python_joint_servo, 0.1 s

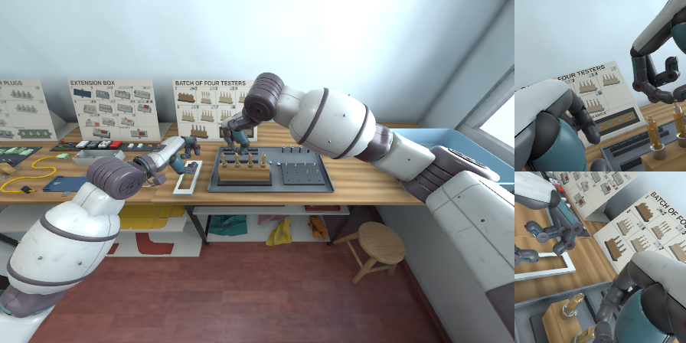R joints 101 29 -68 108 57 -75 34, 723 74 159, 1 1 -100, 77 64 1, 0, tips 24 48 133, 28 66 136, 9 54 84. L joints 39 42 -7 128 37 -51 32, 703 218 134, 45 -39 -80, -85 7 -51, 10, tips 24 -36 133, 26 -80 135, 9 -54 92. Torso joints 392. Base. Head 0 45. Camera 231 0 545, 71 0 -71, 0 -100 0
right.servo_j([1.764, 0.511, -1.184, 1.889, 0.991, -1.308, 0.585])
right.gripper.move(0.000)
right.move_thumb(0.024, 0.048, 0.133)
right.move_index(0.028, 0.066, 0.136)
right.move_middle(0.009, 0.054, 0.084)
left.servo_j([0.676, 0.735, -0.120, 2.232, 0.649, -0.882, 0.557])
left.gripper.move(0.010)
left.move_thumb(0.024, -0.036, 0.133)
left.move_index(0.026, -0.080, 0.135)
left.move_middle(0.009, -0.054, 0.092)
torso.move(0.392)
base.move(0.000, 0.000, 0.000)
head.move(0.000, 0.786)

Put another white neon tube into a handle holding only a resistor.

right.servo_j([1.765, 0.511, -1.183, 1.889, 0.992, -1.310, 0.585])
right.move_index(0.028, 0.065, 0.135)
left.move_middle(0.008, -0.054, 0.092)
